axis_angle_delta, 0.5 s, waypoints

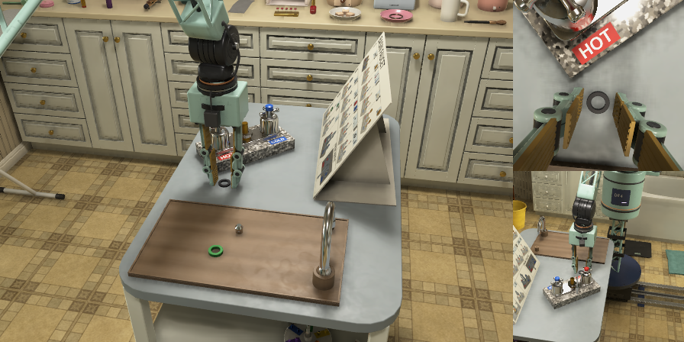R 878 -120 25, 0 0 -100, -1 -100 0, 43. Base. Camera -140 -466 765, 80 21 -56, 23 -97 -3

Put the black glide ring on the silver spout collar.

position: 0.0 0.0 -0.1; rotation: -0.08 -1.00 0.02 0.1; gripper: 3.3
base: 0.0 0.0 0.0
